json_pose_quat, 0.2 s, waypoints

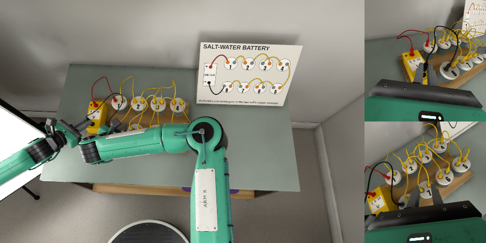R 616 -10 167, 58 -38 -72, -55 -83 0, 29. L 672 169 133, 69 -57 -46, -64 -77 0, 11. Base. Camera 274 -197 1062, 38 -3 -93, -5 -100 1
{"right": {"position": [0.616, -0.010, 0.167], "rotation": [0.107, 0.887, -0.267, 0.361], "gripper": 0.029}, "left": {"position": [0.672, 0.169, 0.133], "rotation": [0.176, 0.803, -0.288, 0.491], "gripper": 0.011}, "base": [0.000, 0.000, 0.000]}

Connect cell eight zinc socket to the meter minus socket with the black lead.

{"right": {"position": [0.616, -0.010, 0.168]}, "left": {"position": [0.672, 0.170, 0.133], "gripper": 0.000}}
